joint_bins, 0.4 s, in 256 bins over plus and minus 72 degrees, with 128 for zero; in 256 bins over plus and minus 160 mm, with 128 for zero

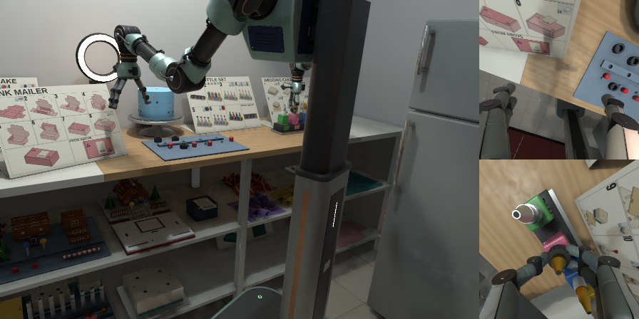R joints 11 59 54 56 -80 17, 390 -703 125, 1 -4 -100, 68 -73 4, 22, tips 0 -22 145, 12 18 146, -12 16 146. L joints 38 -6 78 -5 -115 91, 589 195 220, 0 0 -100, 0 -100 0, 126, tips 0 75 145, 12 -74 147, -12 -74 147. Torso joints 891. Base. Camera -520 997 466, 56 -76 -32, -79 -61 6

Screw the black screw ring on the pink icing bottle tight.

136 125 122 121 123 209 15 128 128 128 128 128 128 128 128 128 128 128 128 128 128 128 255 128 128 128 128 128 128 128 128 128 128 128 128 128
